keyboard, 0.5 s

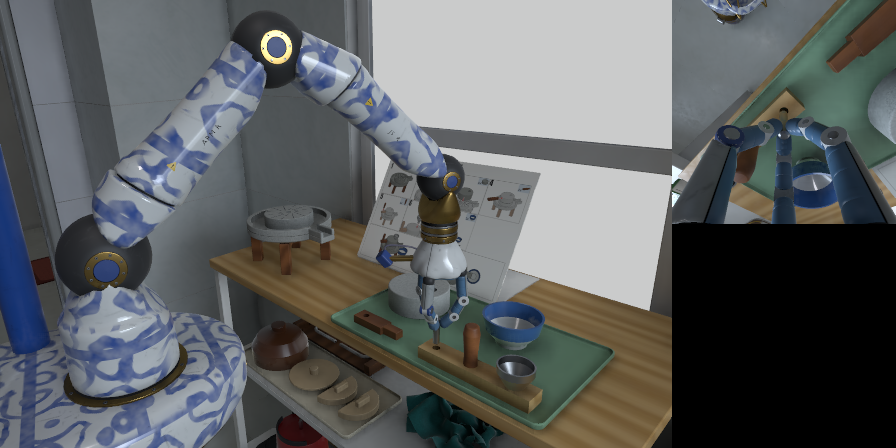R 156 440 768, 0 100 -1, 55 1 83, 6, tips 0 -11 146, 9 6 146, -10 6 146. Base. Camera 521, -1 32 95, 100 4 0

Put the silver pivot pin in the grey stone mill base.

> r37 x6
